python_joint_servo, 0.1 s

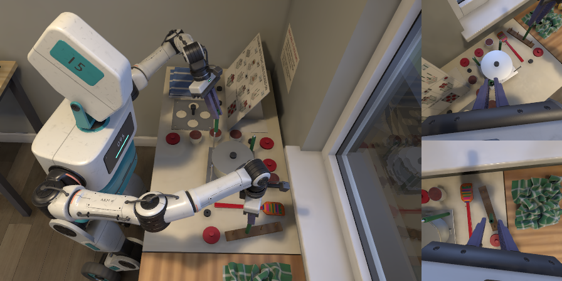R joints 102 1 -97 42 -80 90 -140, 620 -50 153, 10 0 -99, 0 -100 0, 34. L joints 108 69 -70 124 100 -98 43, 410 266 268, 40 -11 -91, -26 -97 0, 14. Torso joints 254. Base. Camera 558 -571 1172, -12 61 -78, 97 25 5
right.servo_j([1.786, 0.023, -1.699, 0.731, -1.403, 1.574, -2.443])
right.gripper.move(0.034)
left.servo_j([1.883, 1.203, -1.215, 2.169, 1.749, -1.714, 0.751])
left.gripper.move(0.014)
torso.move(0.254)
base.move(0.000, 0.000, 0.000)

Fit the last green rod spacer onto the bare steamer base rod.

right.servo_j([1.787, 0.026, -1.699, 0.736, -1.403, 1.573, -2.442])
left.servo_j([1.855, 1.255, -1.219, 2.199, 1.740, -1.696, 0.719])
left.gripper.move(0.000)
